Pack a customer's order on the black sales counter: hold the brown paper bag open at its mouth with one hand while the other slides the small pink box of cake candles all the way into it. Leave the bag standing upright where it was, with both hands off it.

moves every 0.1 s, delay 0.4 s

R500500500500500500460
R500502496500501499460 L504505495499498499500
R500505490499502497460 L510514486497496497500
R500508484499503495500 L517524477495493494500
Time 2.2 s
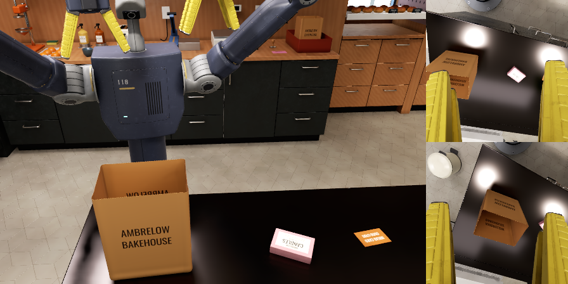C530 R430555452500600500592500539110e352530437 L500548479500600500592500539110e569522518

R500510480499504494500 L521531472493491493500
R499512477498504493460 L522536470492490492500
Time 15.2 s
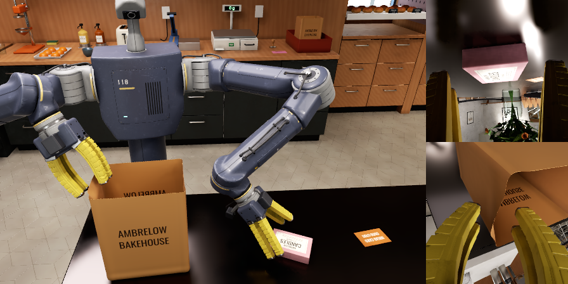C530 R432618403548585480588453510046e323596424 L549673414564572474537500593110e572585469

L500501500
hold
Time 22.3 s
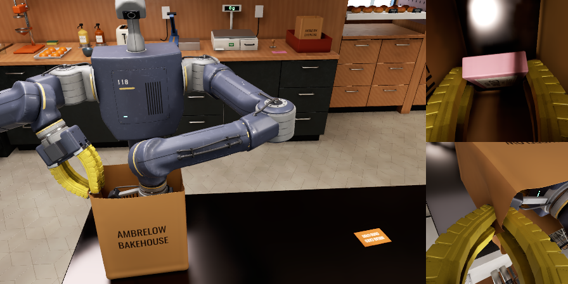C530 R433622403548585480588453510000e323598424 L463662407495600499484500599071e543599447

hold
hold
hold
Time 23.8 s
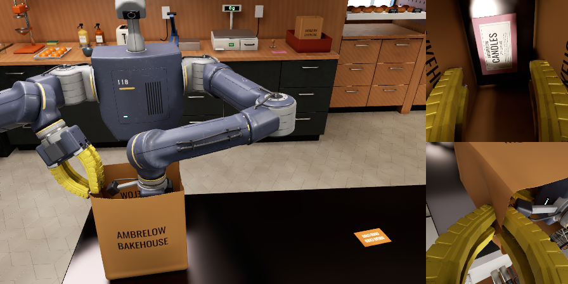C530 R433622403548585480588453510000e323598424 L463651407495600499484500599084e543591448

L500446500e495467506
L500446500
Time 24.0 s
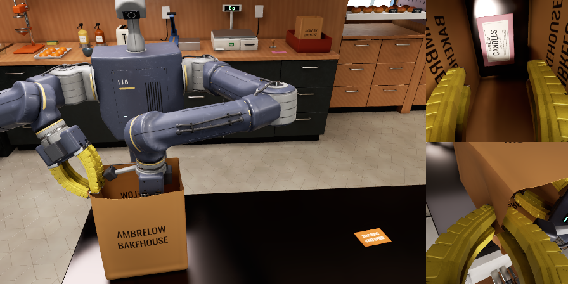C530 R433622403548585480588453510000e323598424 L464643407495600499484500599073e542587448

L501446501
L505448506
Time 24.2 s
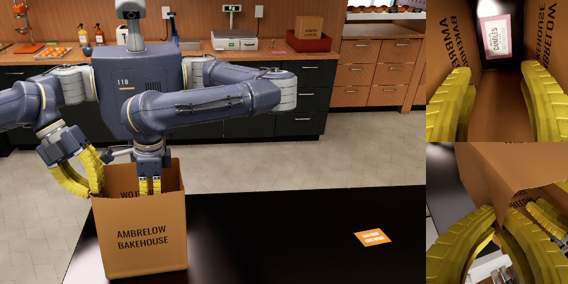C530 R433622403548585480588453510000e323598424 L464631407495600499484500599064e542579449

L510452512
L516461518
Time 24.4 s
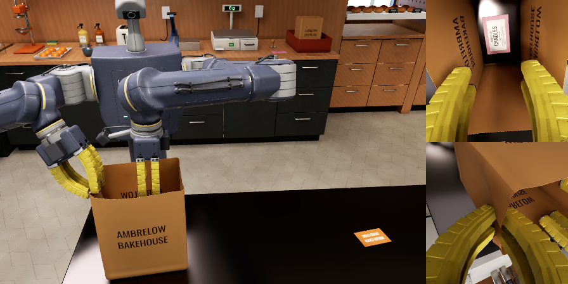C530 R432622403548585480588453510000e323598424 L464619407495600499484500599064e541572450

L519471522
L517482521
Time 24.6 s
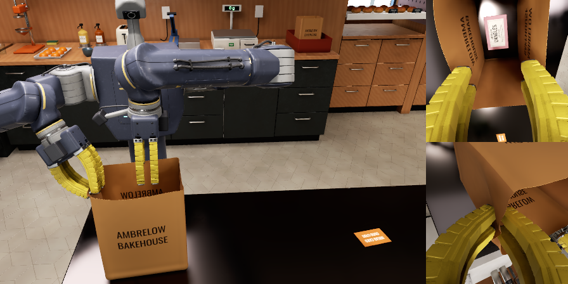C530 R432622403548585480588453510000e323598424 L464605408495600500484500599064e539560454

L514489517
L508495510
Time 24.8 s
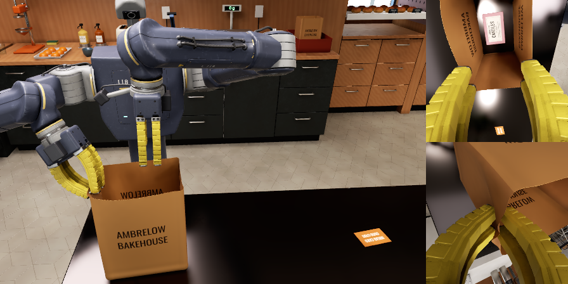C530 R432622403548585480588453510000e323598424 L468596411495600499484500599064e542554458

hold
hold
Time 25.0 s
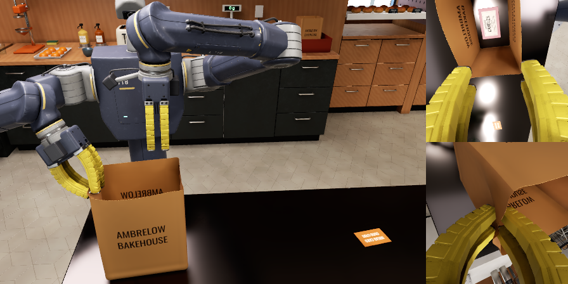C530 R433622403548585480588453510000e323598424 L472591416495600499484500599064e546551461

hold
R500500500500500500540
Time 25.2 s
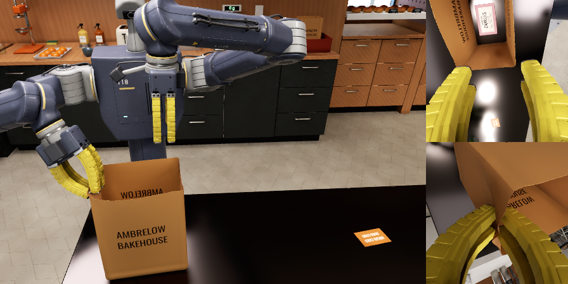C530 R433622403548585480588453510000e323598424 L474590419495600499484500599064e548551463

R499500500500500500540
R499499500500500500540
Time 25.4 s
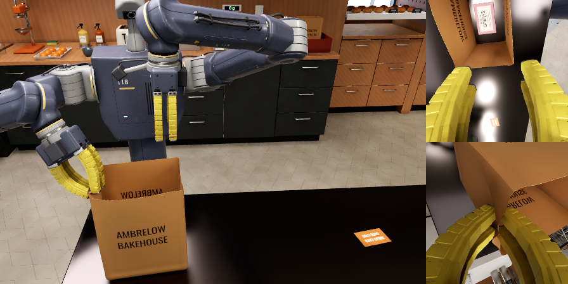C530 R432622403548585480588453510000e323598424 L474590419495600499484500599064e548551463

R499499500500500500540
R499499499500500500540
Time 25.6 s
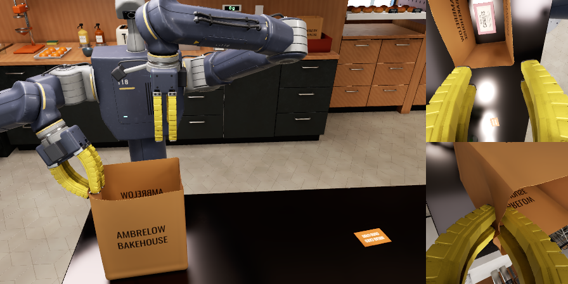C530 R433622403548585480588453510000e323598424 L474590419495600500484500599064e548551463

R499499499500500500540
R499497500500500500540
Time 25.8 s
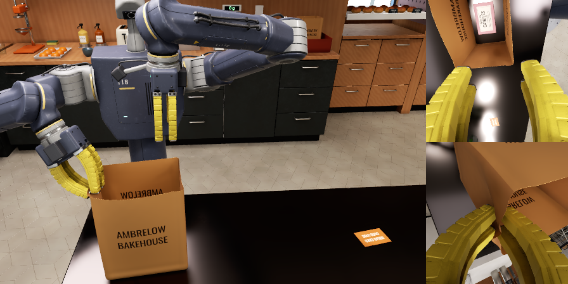C530 R432622403548585480588453510000e322598424 L474590419495600500484500599064e548551463

R499491501500501500540
R499484500499501500500
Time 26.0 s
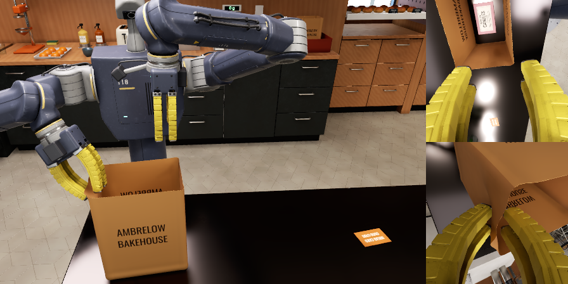C530 R432622403548585480588453510026e322598424 L474590419495600500484500599064e548551463

R499474501497501500500
R497466502496502499500
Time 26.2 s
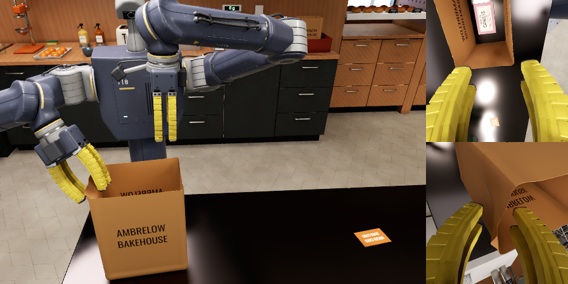C530 R432621403548585480588453510053e322598424 L474590419495600500484500599064e548551463

R492462505496503499500
R487462506496502500500
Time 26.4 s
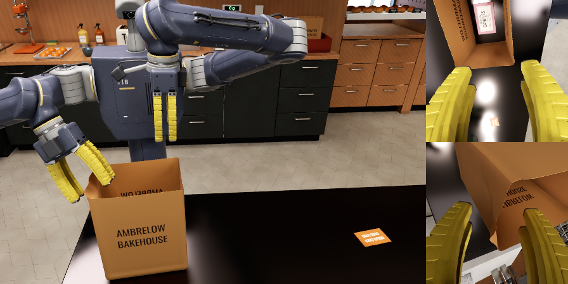C530 R432618403548585479588453510080e322596424 L474590419495600500484500599064e548551463

R484466508496502500500
R483471508496502499500e489487509
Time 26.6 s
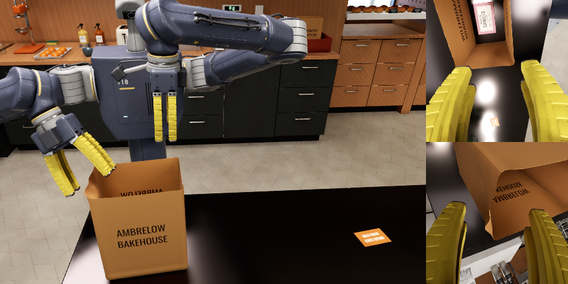C530 R431613403548585477588453510080e322594424 L474590418495600500484500599064e548551463

R484479507497502499500
R486485506498501500500
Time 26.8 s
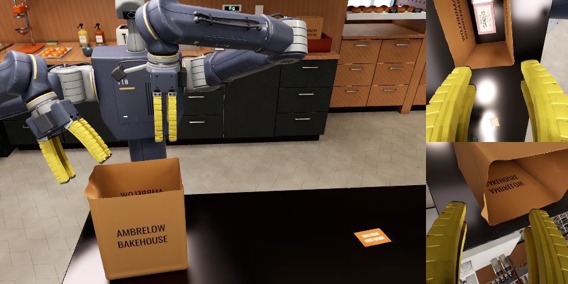C530 R428603404548583472588453510080e321587426 L474590419495600500484500599064e548551463

R492492504
hold
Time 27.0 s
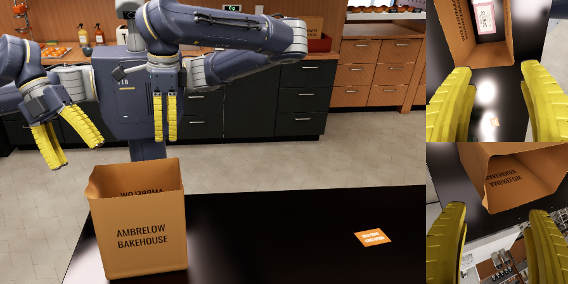C530 R425596406548582469588453510080e318583428 L474590419495600500484500599064e548551463

hold
hold
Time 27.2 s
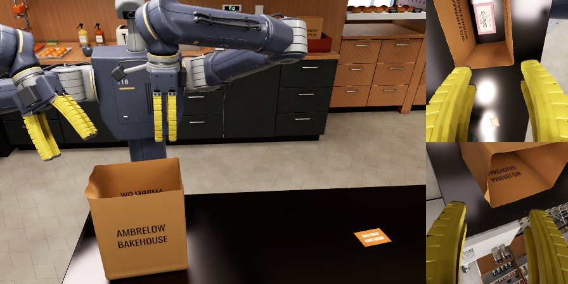C530 R422593408548581467588453510080e316582430 L474590419495600500484500599064e548551463

hold
hold
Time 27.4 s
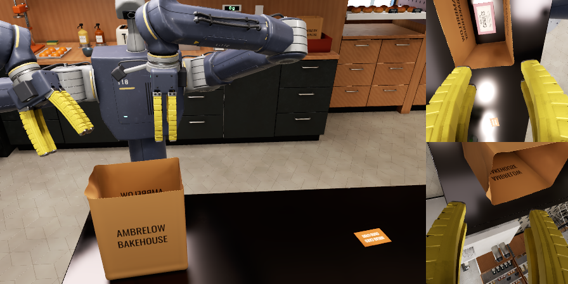C530 R421592408548581467588453510080e315582431 L474590419495600500484500599064e548551463

hold
hold
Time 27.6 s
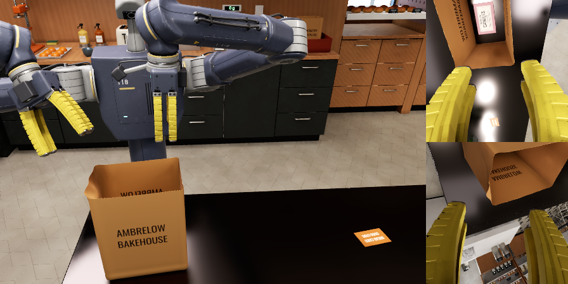C530 R421592408548581467588453510080e315582430 L474590419495600500484500599064e548551463

hold
hold
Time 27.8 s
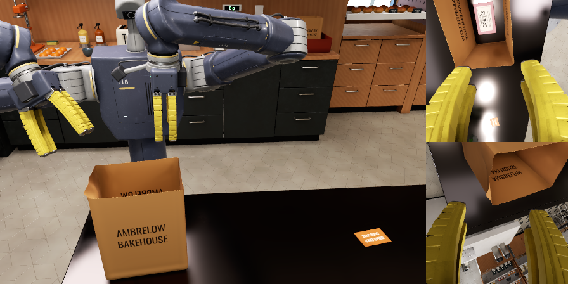C530 R421592408548581467588453510080e315582430 L474590419495600500484500599064e548551463

hold
hold
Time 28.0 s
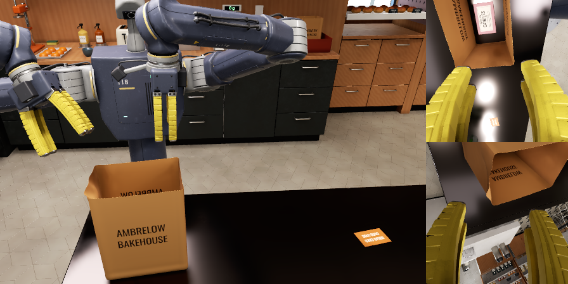C530 R421592408548581467588453510080e315582430 L474590419495600500484500599064e548551463

hold
hold
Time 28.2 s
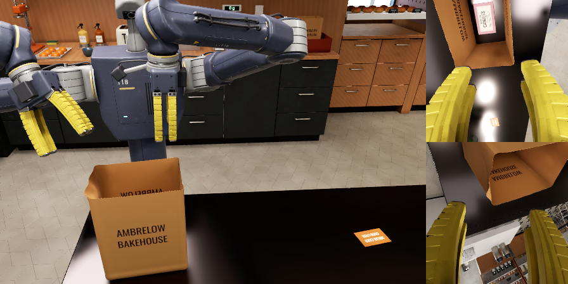C530 R421592408548581467588453510080e315582430 L474590419495600500484500599064e548551463

done
